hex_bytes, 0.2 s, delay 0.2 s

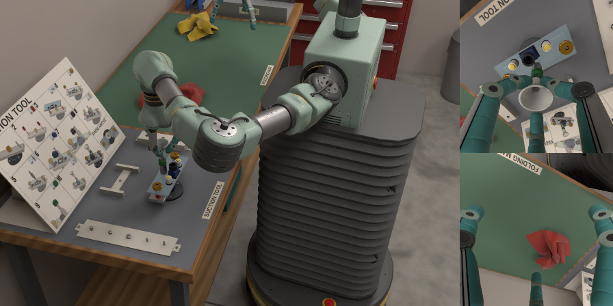R 22 725 1620, 0 100 0, -36 0 -93, 142, tips 0 -82 147, 71 41 147, -71 41 147. L -180 838 1064, 0 100 -1, -27 -1 -96, 12, tips 0 14 146, 13 -7 146, -12 -6 146. Base. Camera 1784, 0 63 78, 100 0 0

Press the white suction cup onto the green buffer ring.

8008008008008008000008008008008008008008008008007F481283D800800800FFF800800800800800800800800800800800800
